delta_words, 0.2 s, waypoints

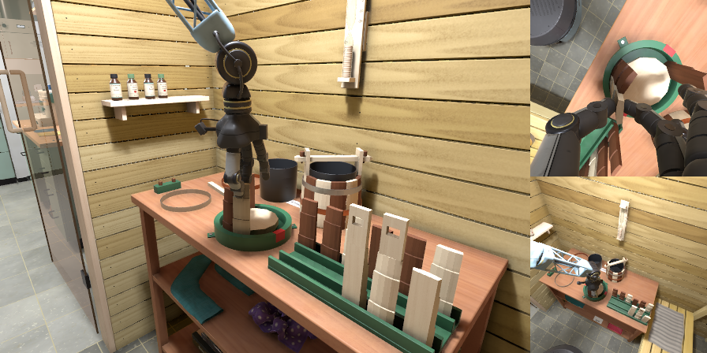R -55 255 705, 2 100 7, 29 -7 95, 5, tips 0 -16 175, 30 94 176, 0 13 178, -30 95 176. Camera 1191, 0 31 95, 100 0 0

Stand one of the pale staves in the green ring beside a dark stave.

R down 6 close 5t500513494i500500500m500479490r500500500
